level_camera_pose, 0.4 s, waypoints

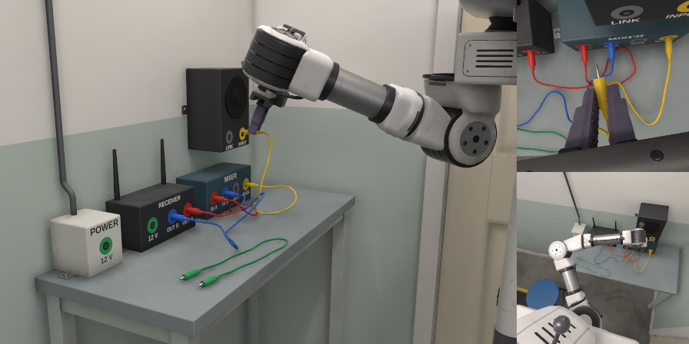R -9 171 1262, -36 92 12, 34 1 94, 11. Base. Camera 398, 0 22 98, 100 0 0
R498543566464592512534501594011 B500500500

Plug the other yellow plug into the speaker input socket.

R494539576465592517546501589000
